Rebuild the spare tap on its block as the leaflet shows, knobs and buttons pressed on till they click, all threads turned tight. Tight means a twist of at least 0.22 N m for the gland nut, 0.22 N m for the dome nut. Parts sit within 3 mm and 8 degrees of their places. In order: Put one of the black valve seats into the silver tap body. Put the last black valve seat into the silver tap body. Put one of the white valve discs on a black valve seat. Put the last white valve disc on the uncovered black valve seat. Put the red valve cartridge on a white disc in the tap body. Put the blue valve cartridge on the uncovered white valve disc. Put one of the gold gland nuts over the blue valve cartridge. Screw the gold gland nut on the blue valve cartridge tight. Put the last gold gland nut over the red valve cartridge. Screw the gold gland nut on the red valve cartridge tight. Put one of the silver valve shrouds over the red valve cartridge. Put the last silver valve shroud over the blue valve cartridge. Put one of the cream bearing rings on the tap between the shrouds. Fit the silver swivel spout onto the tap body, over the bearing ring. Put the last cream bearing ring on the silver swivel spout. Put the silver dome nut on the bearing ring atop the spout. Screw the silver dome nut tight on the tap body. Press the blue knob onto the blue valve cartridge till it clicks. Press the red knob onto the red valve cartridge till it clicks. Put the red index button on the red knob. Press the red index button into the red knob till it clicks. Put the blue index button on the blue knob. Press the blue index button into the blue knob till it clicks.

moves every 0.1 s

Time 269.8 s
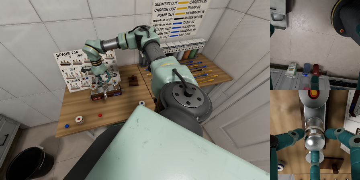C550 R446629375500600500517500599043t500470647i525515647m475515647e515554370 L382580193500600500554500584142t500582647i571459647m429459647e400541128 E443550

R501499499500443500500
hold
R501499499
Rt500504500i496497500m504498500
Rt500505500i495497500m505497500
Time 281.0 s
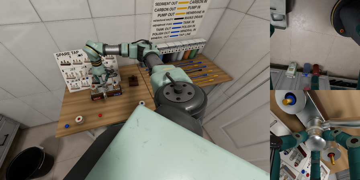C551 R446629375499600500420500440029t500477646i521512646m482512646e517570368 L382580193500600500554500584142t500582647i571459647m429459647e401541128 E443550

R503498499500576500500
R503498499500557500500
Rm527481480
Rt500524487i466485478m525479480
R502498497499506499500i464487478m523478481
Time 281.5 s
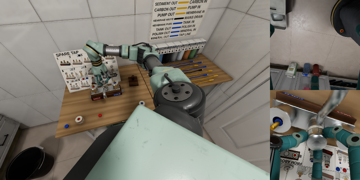C551 R446629375499600501400499495029t500478645i525509646m487514645e517573367 L382580193500600500554500584142t500582647i571459647m429459647e400541128 E443550

hold
Ri463488478m522478482
R502498496500501500500
Rt501523488i462489478m522477482
hold
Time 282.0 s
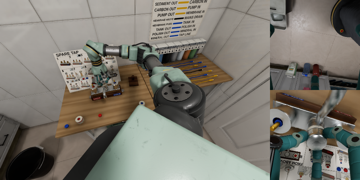C551 R446629375500600500400500496029t500478645i525509646m486513645e517574367 L382580193500600500554500584142t500582647i571459647m429459647e400541128 E443550

hold
Rt501518491i472488485m519485487
Rt500506498i489497497m507494497
Rt500499500i501500500m500501500
Rt500498500i501501500m498501500
Rt500497500i503502500m498501500
R501499498t500497500i503502500m498501499
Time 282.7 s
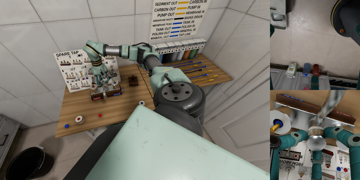C550 R446629375500600500400500497035t500475646i526510646m482515646e517574367 L382580193500600500554500584142t500582647i571459647m429459647e400541128 E443550

Ri502501500
hold
hold
Ri499500500
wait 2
R501488500500499500500
R503477499500497500500t500497500i502502500m495502500
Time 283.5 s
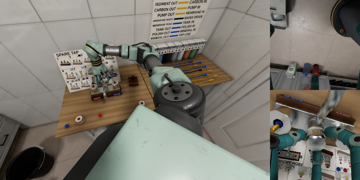C550 R446628375500600500400500496039t500472646i527511646m480516646e517573367 L382580193500600500554500584142t500582647i571459647m429459647e400541128 E443550

R516471494500494500500t500492500i505505500m489503501
R532473487500491500500t500492500i505506500m489503501
R549487480500489500500t500494500
R561501476500487500500i501503500m496500500
R567514474500487500500
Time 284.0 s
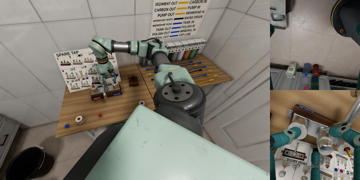C550 R460622369500600501401500484057t500464646i532518647m469519646e529569369 L382580193500600500554500584142t500582647i571459647m429459647e400541128 E443550

R570522473499486500500
R569526473499486500500
R569528472499486500500
R568529472500486499500
R568530472500486499500
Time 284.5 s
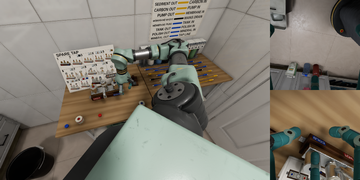C550 R486633359500600501406500466057t500464646i532518647m468518646e554567365 L382580194500600500554500584142t500582647i571459647m429459647e400541128 E443550

R566531473500486500500
R564531474499487500500
R558530476499488500500
R551528479499490500500
R539525484500491500500
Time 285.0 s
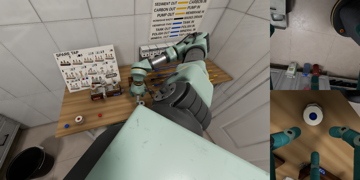C550 R508645350500600500413500451057t500464646i532518647m468518646e571557359 L382580194500600500554500584142t500582647i571459647m429459647e399541129 E443550

R528522488500493500500
R517515493
hold
hold
hold
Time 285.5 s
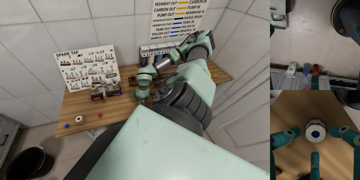C550 R514650348500600500415500447057t500464646i532518647m468518646e573555358 L382580194500600500554500584142t500582647i571459647m429459647e399541129 E443550

hold
R501506499
R501514498
R501521498
R501523498
R501521499500500500500
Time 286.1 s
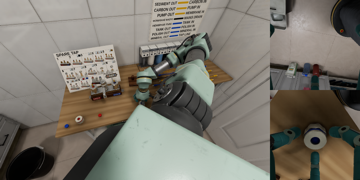C550 R514656348500600500415500447057t500464646i532518647m468518646e572558359 L382580194500600500554500584142t500582647i571459647m429459647e399541129 E443550

R501517499
R501511499
hold
hold
Rt500503500i496498500m503498500
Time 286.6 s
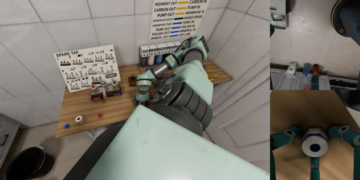C550 R514660348500600500415500447057t500464646i532518647m468518646e570561359 L382580194500600500554500584142t500582647i571459647m429459647e399541129 E443550

Rt500504500m504498500
R501499500i496498500m504498500
Rt500504500i496498500m504498500
Rt500504500i496498500m504498500
Ri496498500m504498500
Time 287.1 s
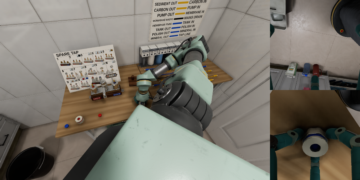C550 R514660348500600500415500447044t500470646i526515647m474515646e571561359 L382580194500600500554500584142t500582647i571459647m429459647e399541129 E443550

Rt500504500i496498500m504498500
Rt500504500i496497500m501499500
Rt500499501i499499500
Rt500510497i486492494m514492494
Rt500521490i473484484m528484484
Rt500529484i464480475m536480476
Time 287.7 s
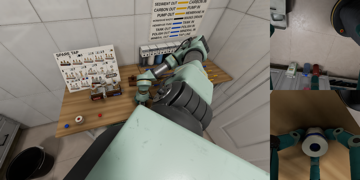C550 R514660348500600500415500447037t500473646i523513646m477513645e571561359 L382580194500600500554500584142t500582647i571459647m429459647e399541129 E443550

Rt500528485m534481477
Ri465480476
Rt500526487
Rm534481478
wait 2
R499490500
R496480502500499500500
R486467509500498500500
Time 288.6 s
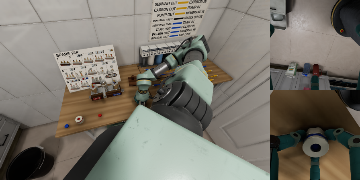C550 R514658348500600500415500447036t500474645i523514646m477513645e571560359 L382580194500600500554500584142t500582647i571459647m429459647e399541129 E443550

R474459516500496500500
R462454524499496500500
R454452529499495500500
R449452532499495500500
R447452534499494500500e465517514
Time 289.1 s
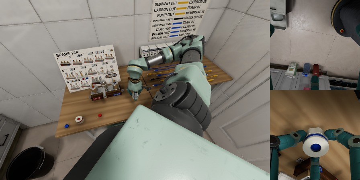C550 R500642357500600499418500442036t500474645i523514646m477513645e567561361 L382580194500600500554500584142t500582647i571459647m429459647e399541129 E443550

R446453534500494500500i465479476m534482478e456514516
R445453535500495500500e452513516
R445454534500495500500e446508516
R446456534500495500500
R449461531500495500500
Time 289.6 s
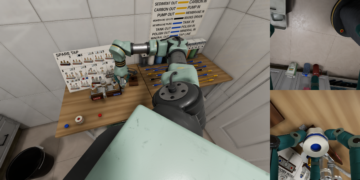C550 R479625370500600499423499437036t500474645i523514646m478513645e550565367 L382580194500600500554500584142t500582647i571459647m429459647e400541129 E443550

R455468528500496500500
R463478523500497500500
R472487518500498500500
R483494511
hold
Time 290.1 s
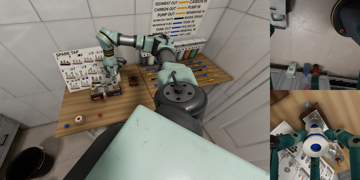C550 R465617379501600498425499434036t500474645i523514646m478513645e535564369 L382580193500600500554500584142t500582647i571459647m429459647e400541128 E443550

R498498502501499500500
R500499500
hold
Rm534483479
hold
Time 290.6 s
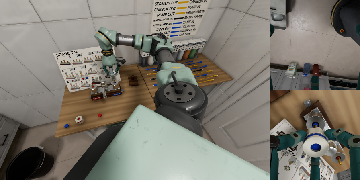C550 R464617380501600499426500433036t500474645i523514646m478514645e533564369 L382579193500600500554500584142t500582647i571459647m429459647e400541128 E443550

hold
R501502499
R500505499
R500511499
R500515500
R501519500
